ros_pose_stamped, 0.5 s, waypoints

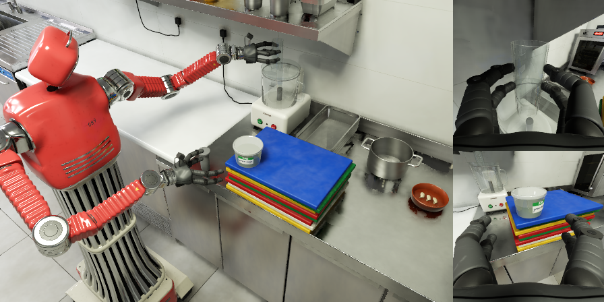R 477 252 214, 32 93 -18, 94 -33 1, 122, tips 19 -70 146, 18 69 147, -18 69 147, -18 -69 147. L 367 862 391, 74 67 -4, 67 -74 -1, 46, tips 18 31 146, 18 -30 146, -18 -31 146, -18 31 146. Camera 1183 -477 1117, -50 59 -64, 78 62 -4
right_pose: {position: {x: 0.4775, y: 0.2518, z: 0.2136}, orientation: {x: -0.624, y: -0.446, z: -0.525, w: 0.370}}
right_gripper: {position: 0.1223}
right_thumb: {thumb_x: 0.0187, thumb_y: -0.0696, thumb_z: 0.1462}
right_index: {index_x: 0.0184, index_y: 0.0687, index_z: 0.1465}
right_middle: {middle_x: -0.0184, middle_y: 0.0694, middle_z: 0.1467}
right_ring: {ring_x: -0.0184, ring_y: -0.0692, ring_z: 0.1468}
left_pose: {position: {x: 0.3673, y: 0.8620, z: 0.3912}, orientation: {x: -0.676, y: -0.255, z: -0.643, w: 0.253}}
left_gripper: {position: 0.0458}
left_thumb: {thumb_x: 0.0183, thumb_y: 0.0315, thumb_z: 0.1460}
left_index: {index_x: 0.0184, index_y: -0.0304, index_z: 0.1459}
left_middle: {middle_x: -0.0184, middle_y: -0.0309, middle_z: 0.1460}
left_ring: {ring_x: -0.0184, ring_y: 0.0310, ring_z: 0.1461}

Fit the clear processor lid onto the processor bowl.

right_pose: {position: {x: 0.4773, y: 0.2515, z: 0.2139}, orientation: {x: -0.623, y: -0.446, z: -0.525, w: 0.370}}
right_gripper: {position: 0.1224}
right_thumb: {thumb_x: 0.0183, thumb_y: -0.0690, thumb_z: 0.1463}
right_index: {index_x: 0.0184, index_y: 0.0696, index_z: 0.1467}
right_middle: {middle_x: -0.0184, middle_y: 0.0688, middle_z: 0.1466}
right_ring: {ring_x: -0.0184, ring_y: -0.0689, ring_z: 0.1460}
left_pose: {position: {x: 0.3676, y: 0.8608, z: 0.3848}, orientation: {x: -0.674, y: -0.259, z: -0.645, w: 0.248}}
left_gripper: {position: 0.0309}
left_thumb: {thumb_x: 0.0185, thumb_y: 0.0067, thumb_z: 0.1376}
left_index: {index_x: 0.0184, index_y: 0.0047, index_z: 0.1324}
left_middle: {middle_x: -0.0184, middle_y: 0.0045, middle_z: 0.1325}
left_ring: {ring_x: -0.0184, ring_y: -0.0044, ring_z: 0.1326}
